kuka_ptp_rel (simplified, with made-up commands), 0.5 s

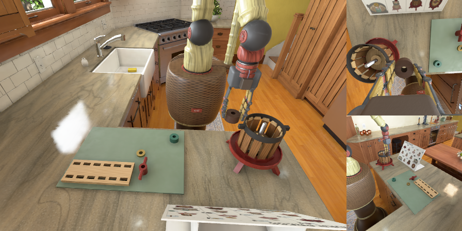R joints -13 -3 36 107 -2 39 17, 489 96 248, 1 -1 -100, -4 -100 1, 54. Torso joints 413. Base. Camera 1028 -127 653, -79 -1 -62, -2 100 1

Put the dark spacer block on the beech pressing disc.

PTP_REL {A1 -12.52, A2 4.56, A3 -2.42, A4 -6.25, A5 -0.36, A6 4.36, A7 12.77}
GRIP(42.8)
